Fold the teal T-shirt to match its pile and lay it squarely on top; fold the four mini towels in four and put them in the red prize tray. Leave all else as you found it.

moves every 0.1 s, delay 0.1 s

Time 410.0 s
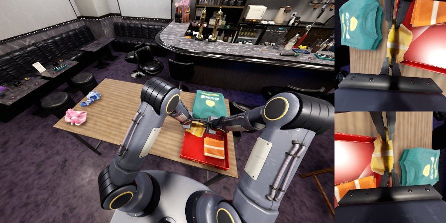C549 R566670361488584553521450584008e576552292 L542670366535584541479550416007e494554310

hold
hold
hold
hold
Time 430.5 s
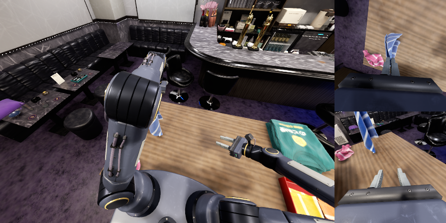C549 R576655325438550561570500571041e630581227 L481611363487599497599512493003e482537288

L530478489501505494500
L531481489501505494500
L534484489501506494500
L535488489501506495500
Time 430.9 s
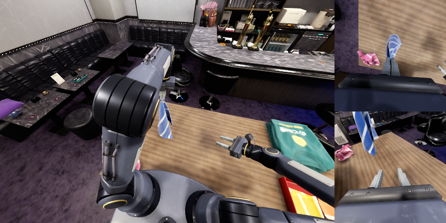C549 R576655325438550561570500571041e630581227 L494602359495600499599505486003e481536283

L536490490501506497500
L535492490500505499500
L535493489500504499500e517506497
L529496491500503499500
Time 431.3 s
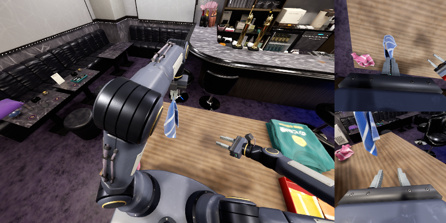C549 R576655325438550561570500571041e630581228 L509598355499600501598501479003e484536281

L521498493500503500500
L509499497
L502499498
L499499499500500499500
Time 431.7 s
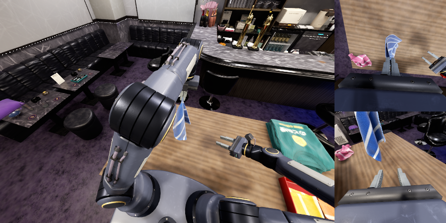C549 R576654325438550561570500571041e629581227 L518597353499600501597501475003e489538280

hold
hold
hold
hold
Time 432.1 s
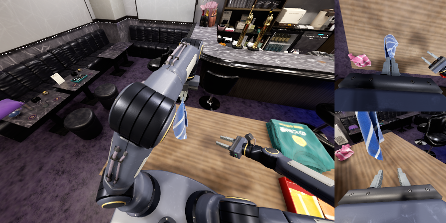C549 R576654325438550561570500571041e630581227 L519597352500600500597501475003e488538280

hold
hold
hold
hold
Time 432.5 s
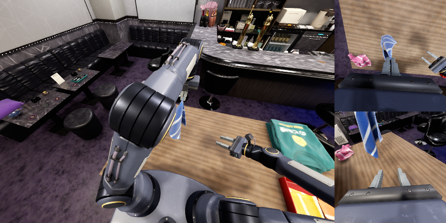C549 R576654325438550561570500571041e630581227 L519597353500600500597501475003e488538280

hold
hold
hold
hold
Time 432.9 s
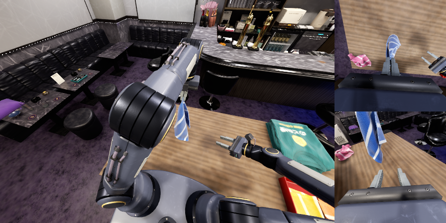C549 R576654325438550561570500571041e630581227 L519597353500600500597501475003e488538280

hold
hold
hold
hold
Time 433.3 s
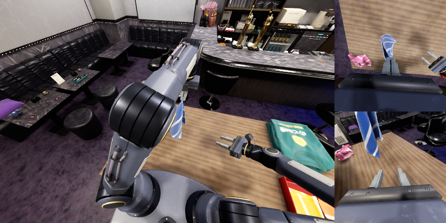C549 R576654325438550561570500571041e630581227 L519597353500600500597501475003e488538280

hold
hold
hold
hold
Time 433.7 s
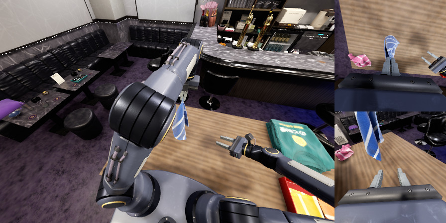C549 R576654325438550561570500571041e630581227 L519597353500600500597501475003e488538280

hold
hold
hold
hold
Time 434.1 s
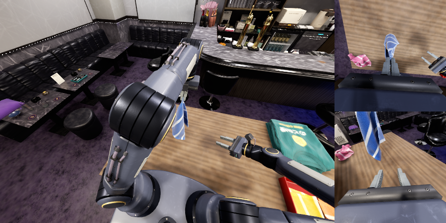C549 R576654325438550561570500571041e630581227 L519597353500600501597501475003e488538280

hold
hold
hold
hold
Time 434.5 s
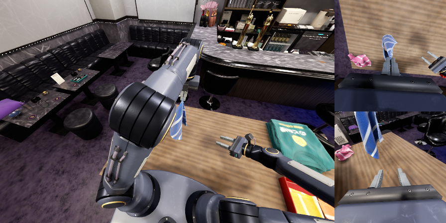C549 R576654325438550561570500571041e630581227 L519597353500600500597501475003e488538280

hold
hold
hold
hold
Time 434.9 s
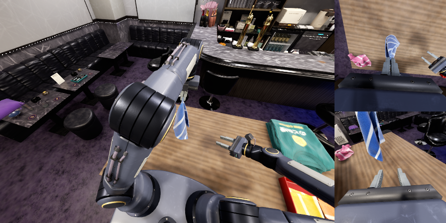C549 R576654325438550561570500571041e630581227 L519597353500600500597501475003e488538280

hold
hold
hold
hold
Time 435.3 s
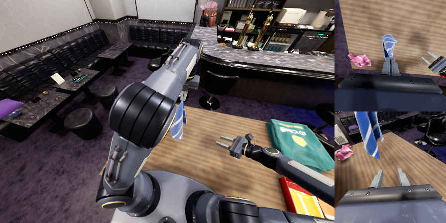C549 R576654325438550561570500571041e630581227 L519597353500600500597501475003e488538280

hold
hold
hold
hold
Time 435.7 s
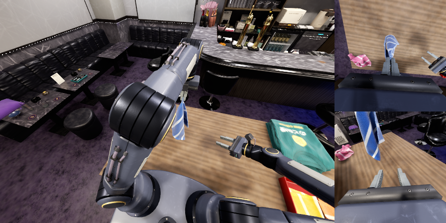C549 R576654325438550561570500571041e630581227 L519597353500600500597501475003e488538280

hold
hold
hold
hold
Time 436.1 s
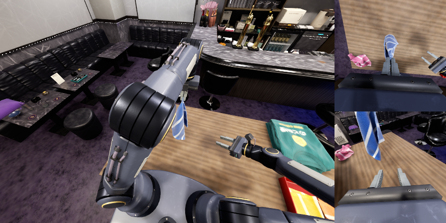C549 R576654325438550561570500571041e630581227 L519597353500600500597501475003e488538280

hold
hold
hold
hold
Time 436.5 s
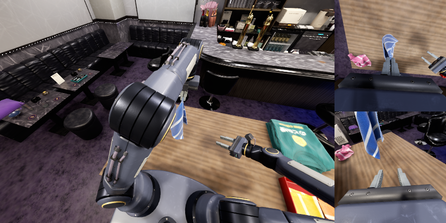C549 R576654325438550561570500571041e630581227 L519597353500600500597501475003e488538280

hold
hold
hold
hold
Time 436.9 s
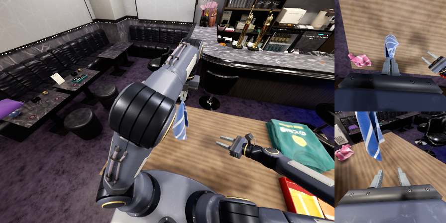C549 R576654325438550561570500571041e630581227 L519597353500600500597501475003e488538280

hold
R493498502502500501500 L498499499500499500500
R487496505504500503500 L498499499500498500500
R479494508506500506500 L498499499500496499500
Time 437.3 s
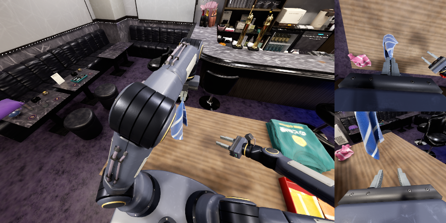C549 R575654325438549561570500571041e630582227 L518597353500600500597501476003e488538280

R475493511508500508500 L499499500500495499500
R472492512509500508500 L498499500500495499500
R471491512509500508497 L499499500500495500500
R471491512509500509500 L498499499500494500500
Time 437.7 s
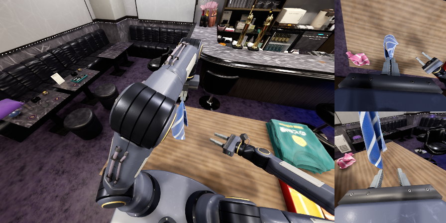C549 R566652330434536565570500571041e634595228 L518597353500600500598500482003e489538280

R472492512509500509500 L498499499500494500500
R472492511508500509500 L498500499500494499500
R472492511508500508495 L498500499500494499500
R472492511509500508500 L498499500500494500500
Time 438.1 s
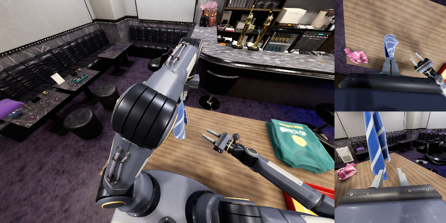C549 R554649335430519569570500571038e637615232 L518597353500600500599500490003e489538279

R473492511509500508500 L499499500500495500500
R478493509507500507500 L499499500500495500500
R483495506505500505500
R491497502 L498499499500498499500
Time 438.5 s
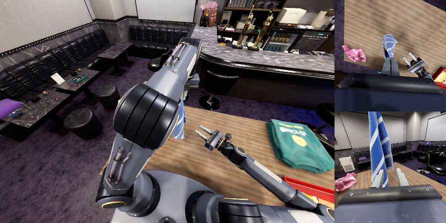C549 R544646340429503570570499572036e634636238 L518597353500600500600500497003e490538279

hold
R499499499
hold
hold
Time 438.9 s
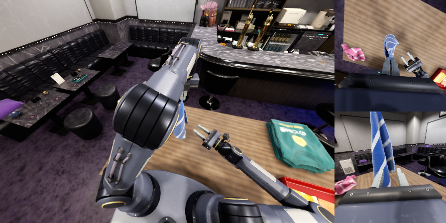C549 R542645340429500570570500571036e633640239 L518597353501600500600499499003e490538279

hold
hold
L498499499
hold
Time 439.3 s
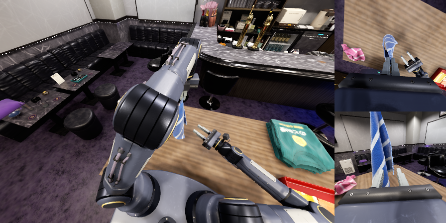C549 R542645340429501570570500571036e633640239 L518597353501600500600499499003e490538279

hold
hold
hold
hold
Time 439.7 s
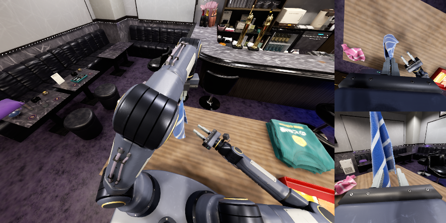C549 R542645340429501570570500571036e633640239 L518597353501600500600499499003e490538279

hold
hold
hold
hold
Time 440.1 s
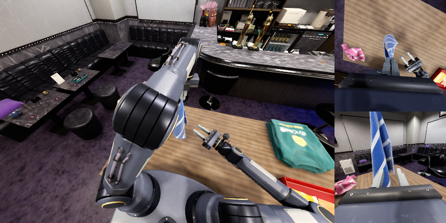C549 R542645340429501570570500571036e633640239 L518597353501600500600499499003e490538279

hold
hold
hold
hold
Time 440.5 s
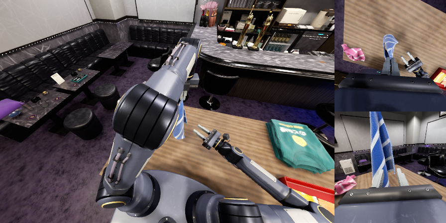C549 R542645340429501570570500571036e633640239 L518597353501600500600499499003e490538279

hold
hold
hold
hold
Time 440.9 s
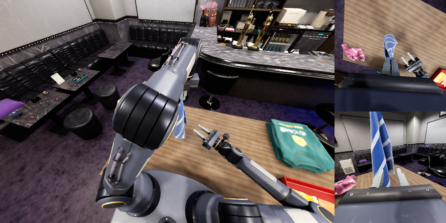C549 R542645340429501570570500571036e633640239 L518597353501600500600499499003e490538279

hold
hold
hold
hold
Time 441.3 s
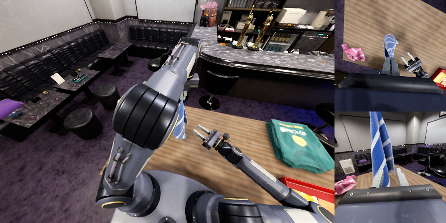C549 R542645340429501570570500571036e633640239 L518597353501600500600499499003e490538279

hold
hold
hold
hold
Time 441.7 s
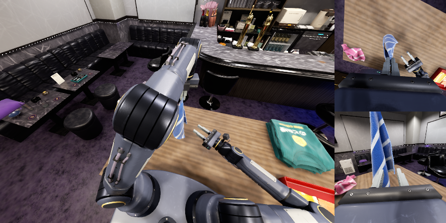C549 R542645340429501570570500571036e633640239 L518597353501600500600499499003e490538279

R498503502
R497507504500501500497
R496511507
R495514509
R494515511500501500500
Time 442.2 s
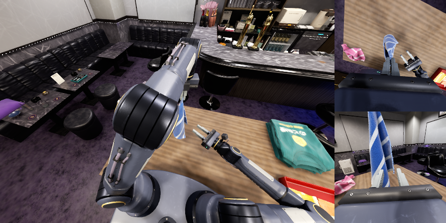C549 R542648342429500571571500571036e632643240 L518597353501600500600499499003e490538279

R493514512
R492513513500501500500
R491511514500501500497
R490508515500502500500
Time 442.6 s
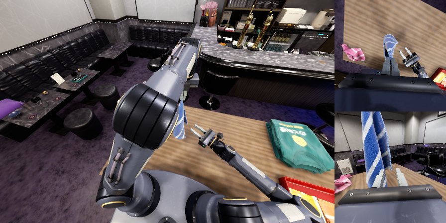C549 R539654347430500571571500570033e629649245 L518597353501600500600499499003e490538279

R488504515
R487502515
R486500514
R485499514
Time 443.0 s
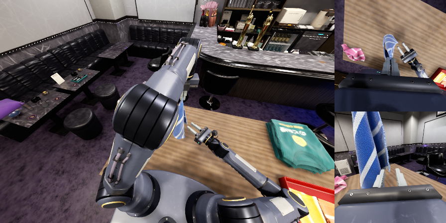C549 R535657354431500572572500569030e626654252 L518597353501600500600499499003e490538279

R485499513
R488500511
R491499507
R495499503
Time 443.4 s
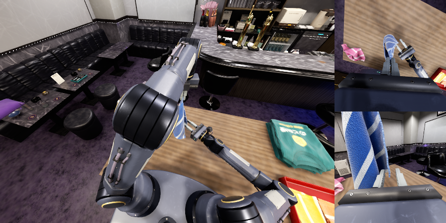C549 R530657359431500572572500569030e623656259 L518597353501600500600499499003e490538279

hold
hold
hold
R499499500
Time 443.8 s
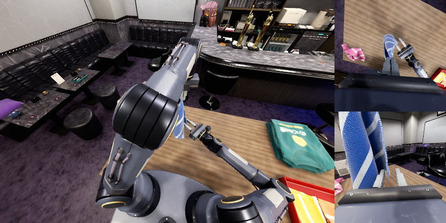C549 R529657360431500572572500569030e622656261 L518597353501600500600499499003e490538279

hold
hold
hold
hold
